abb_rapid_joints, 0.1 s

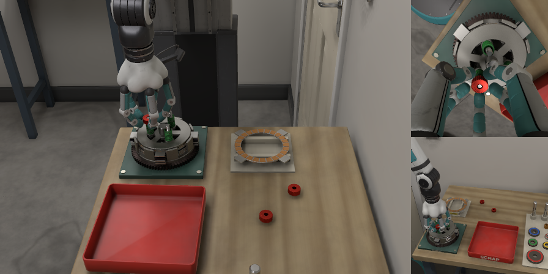R joints 6 32 124 0 23 5, 477 -41 951, 0 0 -100, 98 -18 0, 31, tips 0 -23 147, 21 -7 146, 14 19 147, -14 19 146, -22 -7 147. Torso joints 816. Base. Camera 1372 173 1562, -80 -8 -59, -7 100 -5
MoveAbsJ [5.6,32.5,124.4,0.0,22.9,4.6], vmax, fine, tool0;
g_MoveTo 30.7;
Set_thumb [0.0,-23.4,146.8];
Set_index [21.5,-6.7,146.2];
Set_middle [13.8,18.9,146.7];
Set_ring [-13.6,18.7,146.1];
Set_little [-22.2,-7.3,146.7];
Set_torso [815.7];
Set_base [0.0,0.0,0.0];

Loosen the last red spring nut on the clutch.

MoveAbsJ [5.6,32.7,124.2,-0.2,23.0,30.8], vmax, fine, tool0;
g_MoveTo 30.9;
Set_index [21.6,-7.1,146.0];
Set_middle [14.3,18.5,147.0];
Set_ring [-13.3,18.9,146.2];
Set_little [-22.2,-7.4,146.8];
